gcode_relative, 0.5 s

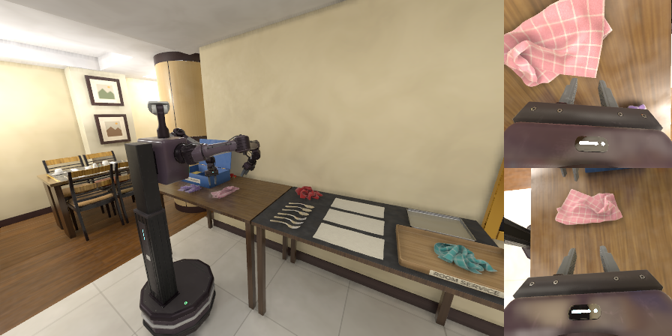R 534 -259 210, 0 57 -82, 100 0 0, 45. L 484 51 92, -3 -5 -100, -89 47 0, 40. Base. Camera -634 -1132 656, 80 54 -26, 56 -83 -3

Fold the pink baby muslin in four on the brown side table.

T1 G91 G1 X0.1 Y0.0 Z-0.1
T2 G91 G1 X1.4 Y2.5 Z-46.6 A0.1 B0.2 C-2.2 S40.2
